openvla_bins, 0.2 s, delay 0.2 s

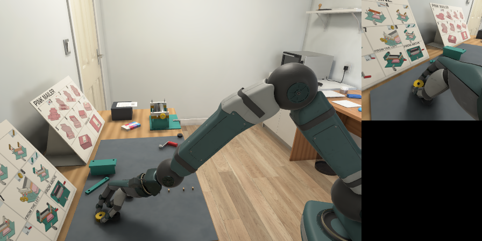R -223 264 660, -56 82 -13, -64 -33 69, 12, tips 17 27 124, 16 64 125, 6 44 72. Base. Camera 527, 1 -92 -39

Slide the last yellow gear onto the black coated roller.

128 127 128 128 128 128 0 127 125 129 128 130 129 128 128 127 128 128 128
